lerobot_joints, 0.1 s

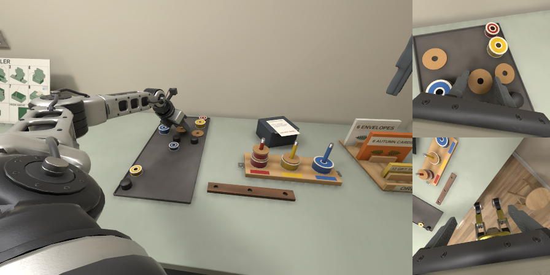R joints 129 6 -90 69 -54 106 -112, 399 15 380, 0 0 -100, 0 -100 0, 110. L joints 48 79 -59 63 -86 42 -9, 489 646 37, 57 12 -81, 21 -98 0, 51. Torso joints 356. Base. Head 48 34. Camera 100 66 447, 56 61 -56, 74 -67 0
{"right_j1.pos": 129.0, "right_j2.pos": 5.9, "right_j3.pos": -90.4, "right_j4.pos": 68.7, "right_j5.pos": -54.2, "right_j6.pos": 106.4, "right_j7.pos": -111.9, "right_grip.pos": 100, "left_j1.pos": 48.0, "left_j2.pos": 79.3, "left_j3.pos": -58.7, "left_j4.pos": 62.6, "left_j5.pos": -86.2, "left_j6.pos": 42.3, "left_j7.pos": -9.1, "left_grip.pos": 46, "t1.pos": 355.6, "forward.pos": 0.0, "left.pos": 0.0, "turn_left.pos": 0.0, "pan.pos": 47.6, "tilt.pos": 34.0}

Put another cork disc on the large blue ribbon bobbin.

{"right_j1.pos": 129.0, "right_j2.pos": 5.8, "right_j3.pos": -90.4, "right_j4.pos": 68.6, "right_j5.pos": -54.2, "right_j6.pos": 106.4, "right_j7.pos": -112.0, "right_grip.pos": 100, "left_j1.pos": 52.4, "left_j2.pos": 79.0, "left_j3.pos": -57.9, "left_j4.pos": 67.1, "left_j5.pos": -92.8, "left_j6.pos": 47.2, "left_j7.pos": -2.2, "left_grip.pos": 42, "t1.pos": 355.5, "forward.pos": -0.1, "left.pos": 0.0, "turn_left.pos": 0.0, "pan.pos": 47.6, "tilt.pos": 34.0}
